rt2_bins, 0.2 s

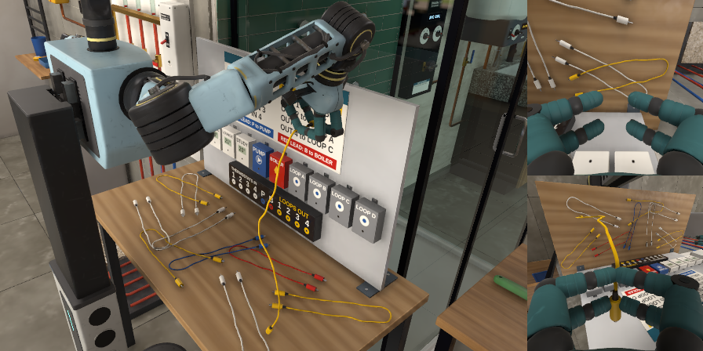R 259 -444 557, 5 40 -92, 0 92 40, 0, tips 19 -5 108, 19 6 108, -19 11 107, -19 -11 107. L 358 339 214, 4 0 -100, 0 100 0, 24, tips 19 20 109, 19 -20 109, -19 -20 109, -19 20 109. Base. Camera -283 -987 884, 55 68 -49, 78 -63 1

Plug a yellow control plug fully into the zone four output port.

0 141 163 113 128 128 128 255 128 128 128 128 128 128 128 128 128 128 128 128 128 128 128 128 128 128 201 128 128 128 128 128 128 128 128 128 128 128 128 128 128 128
